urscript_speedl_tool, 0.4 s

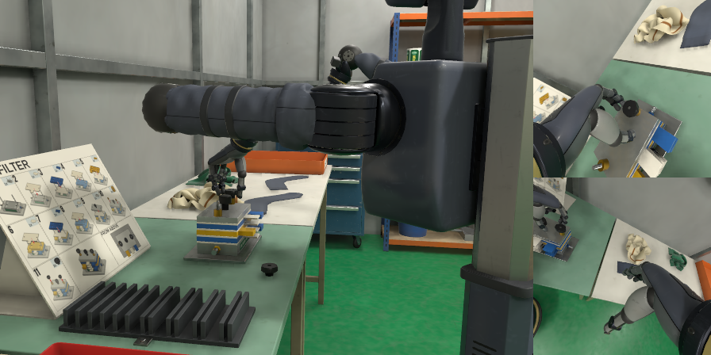R 162 107 1502, 10 98 -17, -91 16 38, 96, tips 15 -12 123, 21 106 124, 4 106 125, -13 107 122, -28 104 102. L -94 257 1284, 0 100 1, 77 0 -64, 48, tips 17 -15 125, 24 -79 126, 6 -77 125, -10 -40 66, -22 -39 60. Base. Camera 398, 0 17 99, 100 -1 0

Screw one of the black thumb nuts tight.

speedl(in_tool([0.000, -0.001, -0.001, 0.00, 0.00, 0.00]), a=5) # right
rq_move(0) # right
set_thumb([0.000, 0.000, 0.000]) # right
set_index([0.000, 0.000, 0.000]) # right
set_middle([0.000, 0.000, 0.000]) # right
set_ring([0.000, 0.000, 0.000]) # right
set_little([0.000, 0.000, 0.000]) # right
speedl(in_tool([0.054, -0.034, 0.001, 0.00, 0.00, -0.01]), a=5) # left
rq_move(133) # left
set_thumb([-0.008, -0.001, 0.000]) # left
set_index([0.001, 0.007, 0.000]) # left
set_middle([0.000, 0.000, 0.000]) # left
set_ring([0.000, 0.000, 0.000]) # left
set_little([0.000, 0.000, 0.000]) # left
set_base([0.001, 0.000, 0.003])
